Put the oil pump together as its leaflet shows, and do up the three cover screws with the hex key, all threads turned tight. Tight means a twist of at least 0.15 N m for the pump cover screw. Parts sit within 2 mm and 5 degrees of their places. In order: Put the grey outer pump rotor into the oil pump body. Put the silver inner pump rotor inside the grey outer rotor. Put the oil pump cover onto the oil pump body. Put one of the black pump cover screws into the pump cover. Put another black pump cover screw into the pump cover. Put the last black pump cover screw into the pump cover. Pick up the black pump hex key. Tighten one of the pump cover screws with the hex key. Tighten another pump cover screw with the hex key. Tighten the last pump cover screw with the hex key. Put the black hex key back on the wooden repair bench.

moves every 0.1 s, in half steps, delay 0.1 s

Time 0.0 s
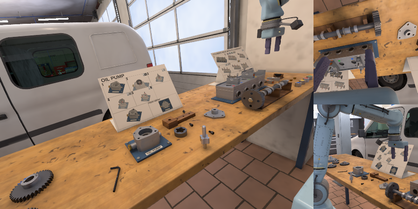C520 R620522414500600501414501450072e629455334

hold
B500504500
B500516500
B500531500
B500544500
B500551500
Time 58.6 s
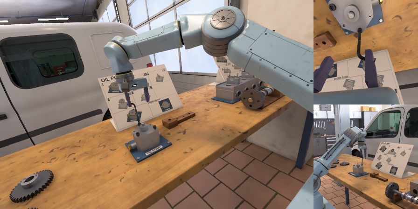C520 R467546384499600501410499456064e545497357

R540500515500476500500
R544500497502478500500
R537500479502478500500
R524500464500476500500
R503500458500476498500e513488497
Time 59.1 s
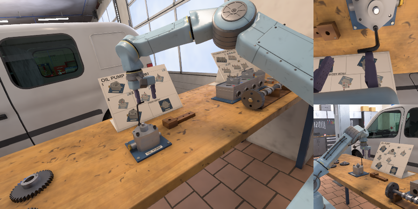C520 R477547384499600501422500438064e555490358

R485500458500476500500
R468502470500476500500
R458502485500476500500
R454502504500476500500
R460502524500476500500
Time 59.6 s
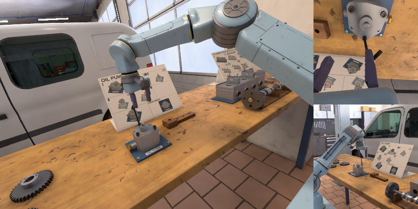C520 R470547377499600501438500421064e548494357

R477502538500476500500
R494502546500476500500
R515500542500476500500
R530502533500476500500
R540500515500478500500
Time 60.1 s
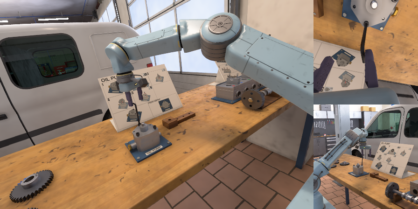C520 R468547387499600500458500409064e546498359

R542500497502478500500
R534500475502476500500e545474508
R525500462500476500500e534478503
R503502458500476500500e511486496
R485500458500476500500
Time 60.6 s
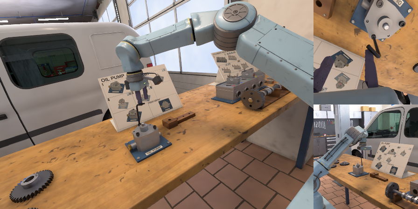C520 R476547382499600501478501402064e555492360

R466502468500476500500
R456500486500478500500
R456502507500476500500
R460502524500476500500
R476502536500476500500
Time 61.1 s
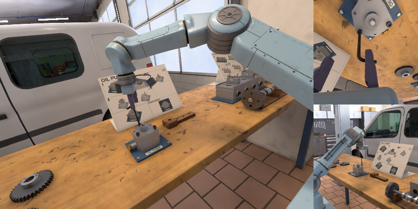C520 R467548379499600501501501400064e545498357

R495502544500476500500
R516502540500478500500
R530502531500478500500
R542500513500476500500
R544500495500476500500e551476519
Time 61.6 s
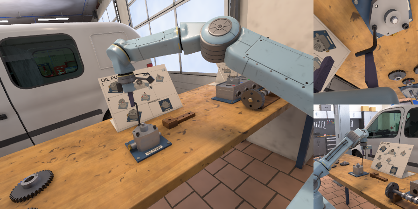C520 R469548388500600501523501403064e547499360

R536500475500476500500e546476512
R521500462500476500500e530478502
R500500455500476500500
R484500460500478500500
R466502468500476500500
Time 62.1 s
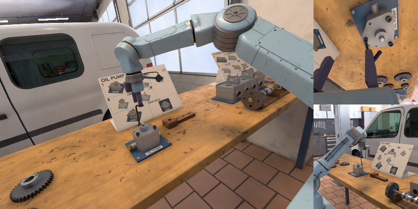C520 R475548380499600501544501410064e553494361

R456502484500476500500
R456502507500476500500
R462502522500476500500
R480502537500478500500
R495502544500476500500
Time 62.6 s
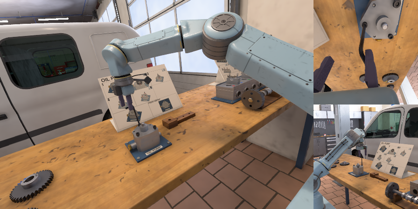C520 R464549380500600501564501423064e542501358

R514502540500476500500
R530500531500476500500
R542500513502476500500
R544500493502476500500e555476520
R535500473500478500500
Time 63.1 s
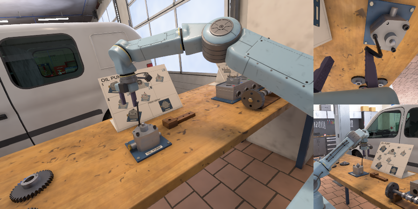C520 R471549387500600501579501439064e550499362

R521500462500478500466
R502500455500484500500
R485500458
R467502472498500500500
R460502487
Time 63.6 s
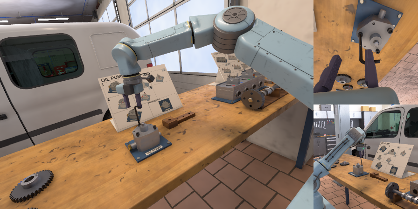C520 R472549377500600501587501450034e551496361

R472502498
hold
R500500500
hold
R498500500
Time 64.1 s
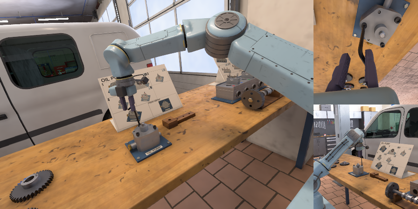C520 R467549377500600501587501450030e547498359

hold
R502502502501494494490
R507508508503480484500
R510512512504476480500
R507512516503486488500
